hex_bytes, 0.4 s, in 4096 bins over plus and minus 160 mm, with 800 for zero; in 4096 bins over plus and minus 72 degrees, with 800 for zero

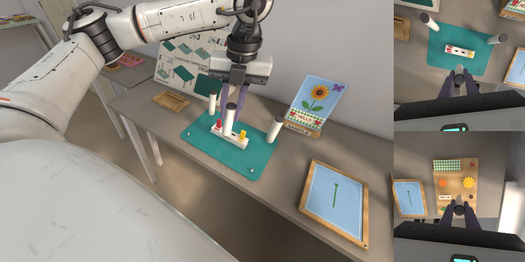R 614 318 46, 0 100 0, 70 0 -71, 27. L 94 305 350, 0 100 0, 96 0 -27, 27. Base. Camera 466, 0 73 68, 100 0 0

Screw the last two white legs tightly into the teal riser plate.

71151582A7F78034B5D398895B18A08057F94BBD3A800800800
